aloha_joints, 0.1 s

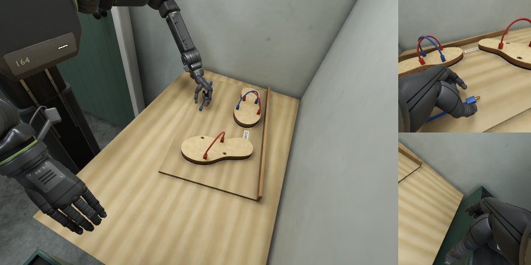R joints 91 61 -94 119 -124 68 -115, 522 -223 246, 0 0 -100, 100 0 0, 81, tips 13 -10 103, 18 89 104, 3 90 105, -11 90 102, -24 88 86. L joints 53 83 -96 99 67 -4 58, 447 387 49, 10 -51 -85, -96 -27 5, 23, tips 13 -15 105, 13 -63 105, 6 -37 62, -8 -34 55, -18 -33 50. Torso joints 779. Base. Camera 774 -258 638, -30 60 -74, 85 52 7
[0.916, 1.447, -1.670, 1.723, 1.163, -0.068, 1.009, 0.28, 0.013, -0.015, 0.105, 0.013, -0.063, 0.105, 0.006, -0.037, 0.062, -0.008, -0.034, 0.055, -0.018, -0.033, 0.050, 1.589, 1.073, -1.644, 2.075, -2.167, 1.195, -2.012, 1.00, 0.013, -0.010, 0.103, 0.018, 0.089, 0.104, 0.003, 0.090, 0.105, -0.011, 0.090, 0.102, -0.024, 0.088, 0.086, 0.779, 0.000, 0.000, 0.000]

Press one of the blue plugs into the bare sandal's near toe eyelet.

[0.869, 1.445, -1.623, 1.724, 1.097, -0.071, 1.071, 0.28, 0.013, -0.015, 0.104, 0.013, -0.063, 0.105, 0.006, -0.037, 0.062, -0.008, -0.034, 0.055, -0.018, -0.033, 0.050, 1.589, 1.073, -1.644, 2.075, -2.167, 1.195, -2.012, 1.00, 0.013, -0.010, 0.103, 0.018, 0.089, 0.104, 0.003, 0.090, 0.105, -0.011, 0.090, 0.102, -0.024, 0.088, 0.086, 0.779, 0.000, 0.000, 0.000]
